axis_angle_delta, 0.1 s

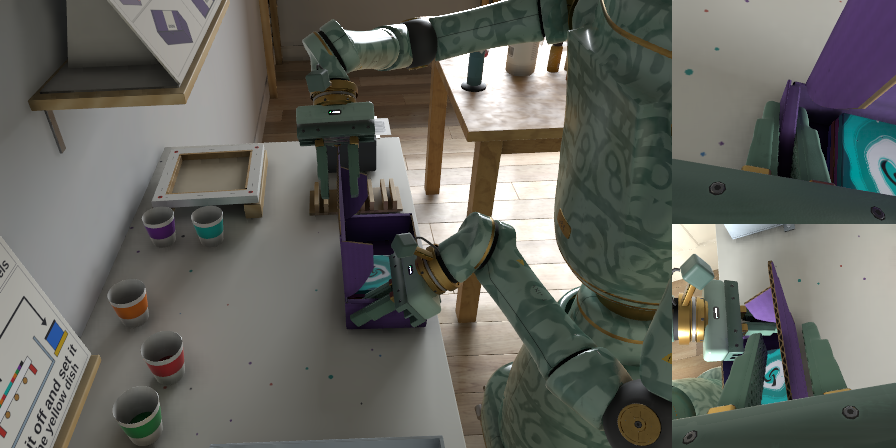R 523 75 997, -3 71 -70, 100 2 -3, 30. L 499 160 832, 81 0 -59, 1 -100 1, 9. Base. Camera 509 770 1456, 3 -80 -60, -100 0 -4

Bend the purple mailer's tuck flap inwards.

right position: 0.1 0.0 0.0; gripper: 2.8
left position: 0.1 0.0 -0.3; rotation: 0.37 -0.70 0.62 0.3; gripper: 0.7
base: 0.0 0.0 0.0
